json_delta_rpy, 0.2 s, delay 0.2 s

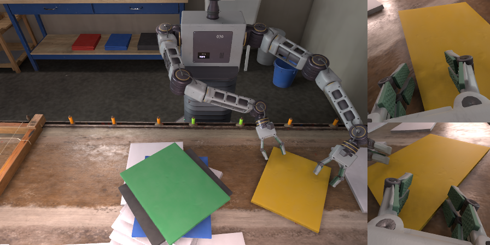R 649 285 43, 80 29 -53, 10 -93 -36, 69. L 771 477 40, 48 -57 -67, -56 -78 26, 69. Camera 1432 -109 1000, -72 -3 -69, -3 100 -1

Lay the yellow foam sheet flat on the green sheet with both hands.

{"right": {"position": {"x": 1.2, "y": 2.2, "z": 0.0}}, "left": {"position": {"x": 0.0, "y": 0.1, "z": 0.0}}}
